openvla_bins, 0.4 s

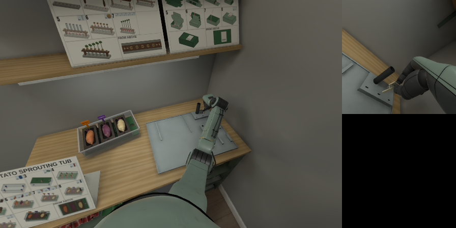R 265 -51 983, 16 44 88, -18 -87 47, 0, tips 20 47 148, 22 64 150, 8 54 76, -14 51 67. Base. Camera 798, 0 -70 -71

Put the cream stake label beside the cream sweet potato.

87 127 116 126 128 126 0 128 128 128 128 128 128 128 128 128 128 128 128 128 128 128
